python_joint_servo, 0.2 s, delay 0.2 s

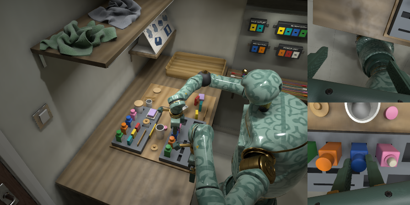R joints 101 12 -84 92 -131 118 25, 488 0 111, 0 0 -100, 26 -97 0, 26. L joints 145 70 -101 139 163 -121 112, 318 266 230, 0 0 -100, 0 -100 0, 110. Torso joints 239. Base. Camera 267 797 1058, 29 -68 -67, -93 -37 -3
right.servo_j([1.756, 0.204, -1.463, 1.598, -2.293, 2.062, 0.435])
right.gripper.move(0.026)
left.servo_j([2.523, 1.215, -1.756, 2.431, 2.850, -2.116, 1.958])
left.gripper.move(0.110)
torso.move(0.239)
base.move(0.000, 0.000, 0.000)

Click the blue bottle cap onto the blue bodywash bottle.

right.servo_j([1.730, 0.206, -1.474, 1.598, -2.305, 2.038, 0.442])
right.gripper.move(0.017)
left.servo_j([2.521, 1.214, -1.756, 2.427, 2.849, -2.117, 1.956])
